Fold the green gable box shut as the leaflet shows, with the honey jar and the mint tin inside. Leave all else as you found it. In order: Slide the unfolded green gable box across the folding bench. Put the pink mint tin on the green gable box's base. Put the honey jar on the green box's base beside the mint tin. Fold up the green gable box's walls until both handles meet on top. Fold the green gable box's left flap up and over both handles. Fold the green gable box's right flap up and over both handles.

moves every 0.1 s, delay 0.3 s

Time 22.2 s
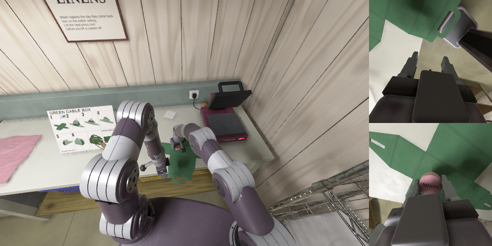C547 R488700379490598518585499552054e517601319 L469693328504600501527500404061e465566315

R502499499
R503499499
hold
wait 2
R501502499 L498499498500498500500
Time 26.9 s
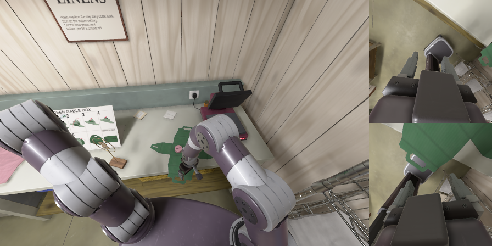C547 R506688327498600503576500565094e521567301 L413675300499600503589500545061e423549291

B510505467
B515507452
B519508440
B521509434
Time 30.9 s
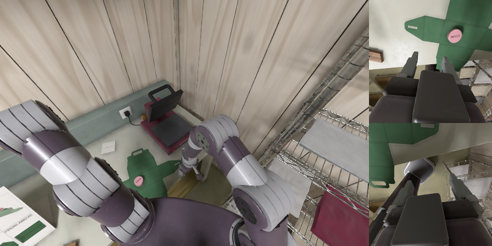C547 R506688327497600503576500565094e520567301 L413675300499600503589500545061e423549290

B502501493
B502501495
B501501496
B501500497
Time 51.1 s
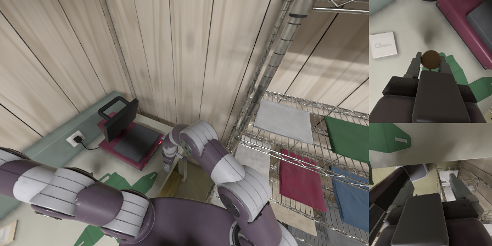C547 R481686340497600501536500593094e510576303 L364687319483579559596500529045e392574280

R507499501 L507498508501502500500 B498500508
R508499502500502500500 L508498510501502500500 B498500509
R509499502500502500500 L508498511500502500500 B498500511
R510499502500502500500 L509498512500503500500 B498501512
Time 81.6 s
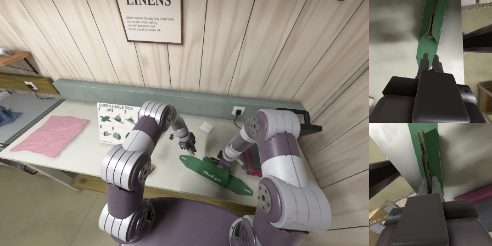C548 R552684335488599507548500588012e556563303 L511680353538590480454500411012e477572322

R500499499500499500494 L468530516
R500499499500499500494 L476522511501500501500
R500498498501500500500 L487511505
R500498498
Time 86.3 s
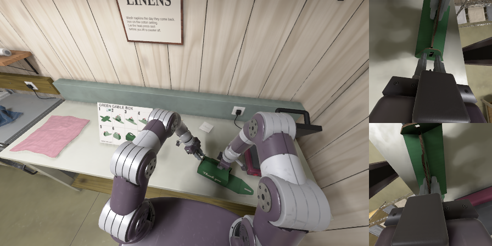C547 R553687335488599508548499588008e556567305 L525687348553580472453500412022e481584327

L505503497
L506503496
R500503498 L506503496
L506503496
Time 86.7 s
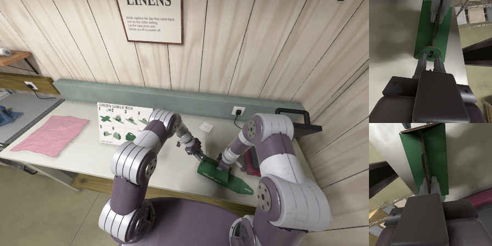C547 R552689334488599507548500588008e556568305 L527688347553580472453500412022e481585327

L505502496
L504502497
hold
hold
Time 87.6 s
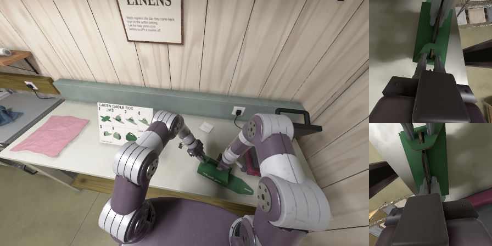C547 R553690334488599508548499588016e557569305 L529689346553580472453500412022e484586326

R504492496 L496484500501500502500
R512488492 L500482498501500503500
R521485487500500501490 L504480497502500504500
R532484481502500504500e525487482 L508483494503500505500e503490493
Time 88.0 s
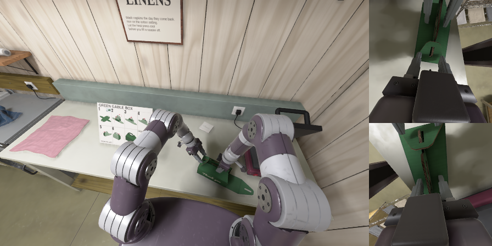C548 R552689334487599507548500588040e556568304 L527686347553580472453500412045e482584325

R540485476503500506500 L513486492504500507500
R545489473504500509500 L518491489505500509500
R546494472505500511500 L521496487506500511495
R546500473506501511500 L521502487506500512500
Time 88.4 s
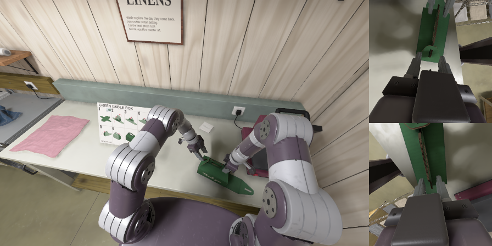C548 R561683329485598509548500588030e563563298 L529679346548584474453500412045e483576321

R545506475505501509482 L520506489507500512500
R543516476503500506500 L516508491506500511500
R540524477501500503500 L513507493505500509500
R534528479 L508506495504500507500
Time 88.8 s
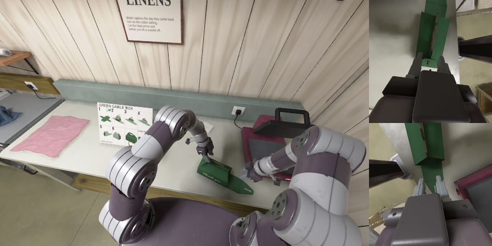C547 R581680318470594517549499587030e580564286 L537677342534592482453500412040e491572315

R528527482 L503504497503500504460
R519520486 L500501498
R511512491
R505505496 L498499499500500500500
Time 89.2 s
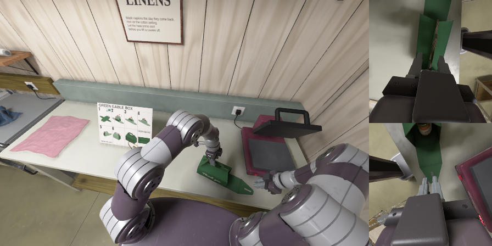C547 R598689309464591520549500587012e595574281 L543681339520597489453500412040e499573311

hold
hold
hold
hold
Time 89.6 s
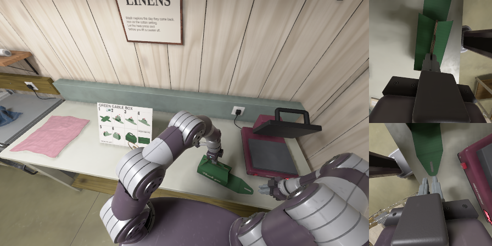C547 R605696305464591520549500587012e601580279 L543681338519598490453500412003e500573310

hold
hold
hold
R498500500 L498498499
L497498499
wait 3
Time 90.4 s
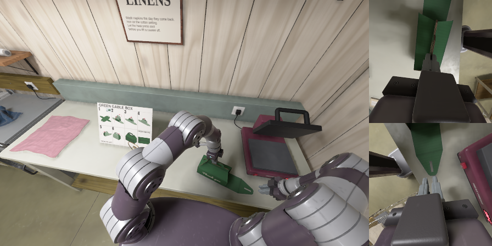C547 R605696305465591520549500587012e601580280 L543681338519598490453500412003e500573310

R500505499501500501500 L499494499
R502513498502500502500 L499488499
R504522498502500504500 L499481499
R505527498502499505500 L499477499
R503528499503500504500 L499478499
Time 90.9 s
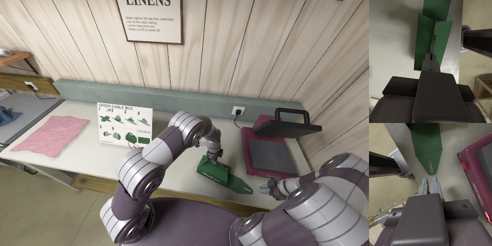C547 R605697305464591520549500587012e601581280 L543681338519598490453500412003e500572310

R499524501503500503500 L499483499
R491514504502500502500
R485501507 L498499499
R484488507 L498507499
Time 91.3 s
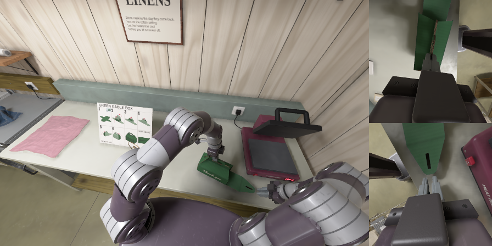C547 R607708305458588523548500588012e607594280 L543673338518598490453500412003e498567308

R487478506 L498513499
R487475505 L500515498
R485476506500500501500 L501515498
R482478508500500502500 L501514499
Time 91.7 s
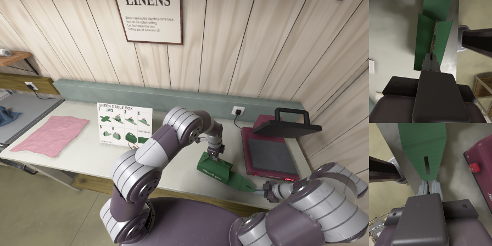C547 R603710307456587525548500588012e606596281 L542672338517598491453500412003e498567308

R479479510501500502500 L499511499
R474477513502500502500 L498507499
R469474515502500503510 L499502499
R466476516502500504500 L499501498
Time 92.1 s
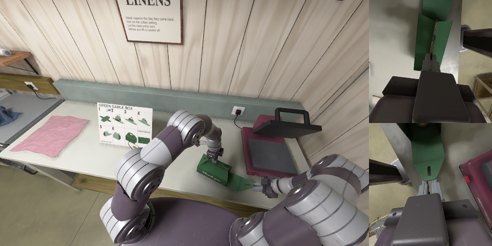C547 R597700311456586525548500588012e600586283 L543679338518598490453500412003e500572310

R465480517502500505500 L499501498
R465487518503500505500
R467492517503500505500
R473496513
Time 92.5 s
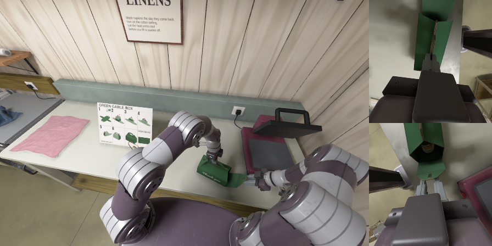C547 R585690317453584527549499587022e592578285 L543681338519598490453500412003e501573311

R480499509501500502500
R488500506
R493501503
R494502502
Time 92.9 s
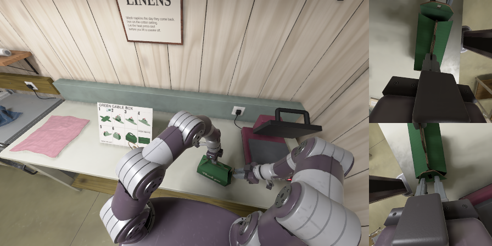C547 R571686325448581529549500587022e585576289 L543681338519598490453500412003e501573311

R494502502
R494502502
R494502502
R495502501
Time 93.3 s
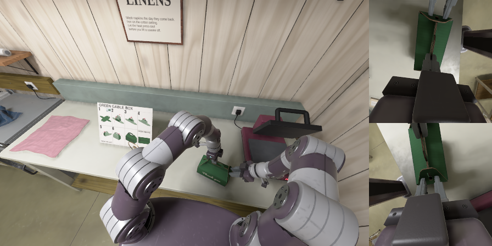C547 R568687327448580529549500587022e582577291 L543681338519598490453500412003e501573311

R495502501
hold
hold
R497501500
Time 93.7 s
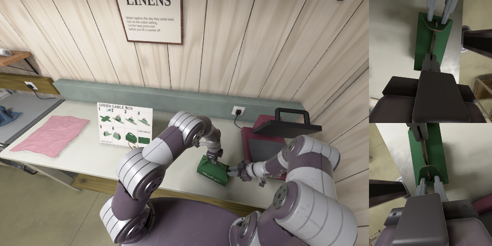C547 R566688328447580530549500587022e581578292 L543681338519598490453500412003e501573311

R496502500
R496503501
R495503501
hold
hold
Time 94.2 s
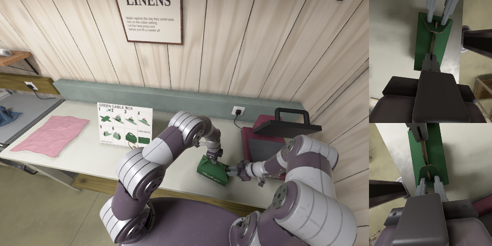C547 R565689329447580530549500587022e581578292 L543681339519598490453500412003e500573311

R497502500
R499501499
R503498497
R509494494 L500501499500500500540
R515486491500500499500 L499501499500500500540
R518480489499500498540 L499500499500500500540
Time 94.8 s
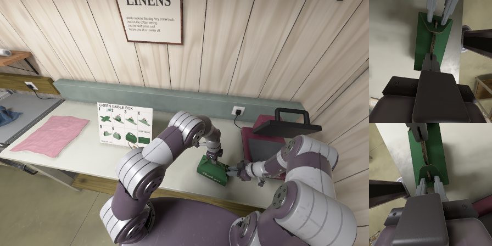C547 R565689329447580530549500587022e581578292 L543681339519598490453500412003e500573311

R520475487498500498540 L498494499500500500522
R522471487498499497540 L496489500500500500540
R521472487499499497532 L490483503500500499534
R518475489499500497500 L484478506499500497500
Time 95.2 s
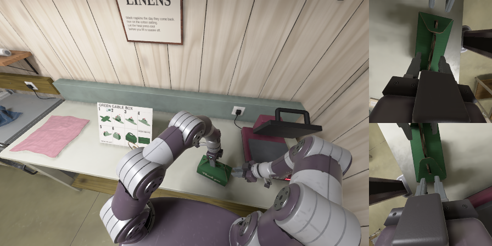C547 R571684325448580529549500587033e583574288 L543682338519598490453500412047e500573310

R513481492498500498500 L474477512497500494500
R507488495 L465479517495500492500
R503494498 L461484520495500490500
R500498499 L462489519495500490500
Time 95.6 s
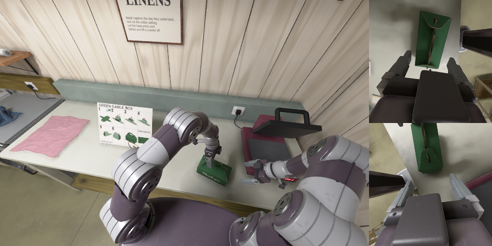C547 R580672320452583528549499587094e583564281 L540675340521597489453500412094e496569310

L471493514496500493500
L483496507498500496500
L492498502
hold
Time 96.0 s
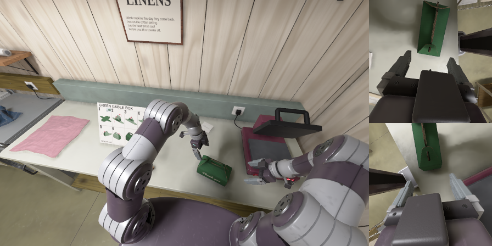C547 R583669319452584526548500588094e584562280 L525668348534592483453500411094e483565315

hold
hold
hold
hold
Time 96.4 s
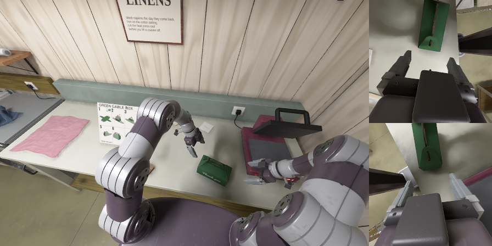C547 R583669319452584526548500588094e584562280 L520667350538591481454501411094e479565317

Le502498505
hold
hold
hold
L499500499
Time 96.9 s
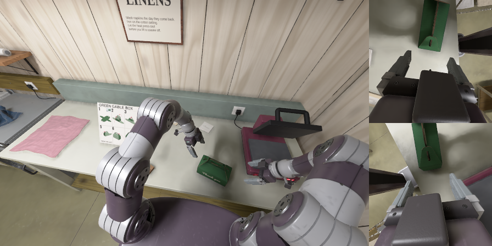C547 R583669319452584526548500588094e584562280 L520667350537591481453500411094e480565317

hold
hold
hold
hold
hold
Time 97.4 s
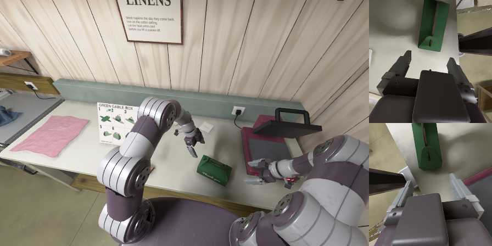C547 R583669319452584526548500588094e584562280 L520667350537591481454500411094e480565317

hold
hold
hold
hold
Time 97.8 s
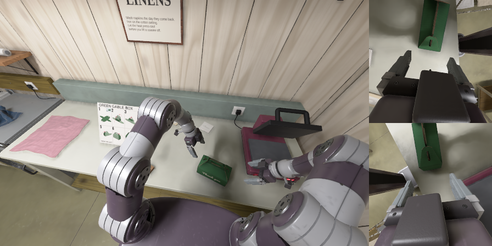C547 R583669319452584526548500588094e584562280 L520667350537591481454500411094e480565317

hold
hold
hold
hold
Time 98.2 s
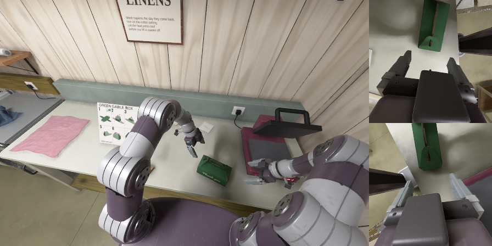C547 R583669319452584526548500588094e584562280 L520667350537591481454500411094e480565317

done
